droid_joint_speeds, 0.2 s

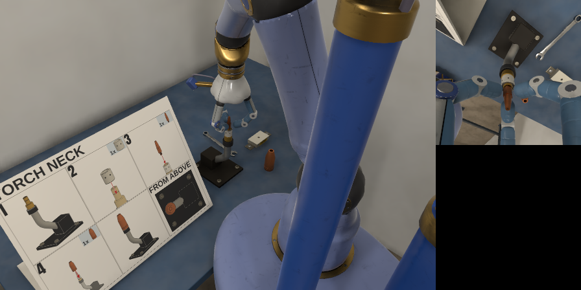R joints -62 19 -69 125 23 50 44, 405 2 1023, 0 -2 -100, 43 -90 2, 17, tips 0 -17 132, 14 8 132, -15 8 133. Torso joints 581. Base. Camera -265 391 1619, 67 -36 -65, -46 -89 2

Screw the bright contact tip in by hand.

[0.45, -0.27, 0.58, 0.00, -0.34, -0.09, -1.72, 0.88, 0.000, 0.000, 0.000, 0.000, 0.000, 0.000, 0.000, 0.000, 0.000, 0.000, 0.000, 0.000, 0.00]
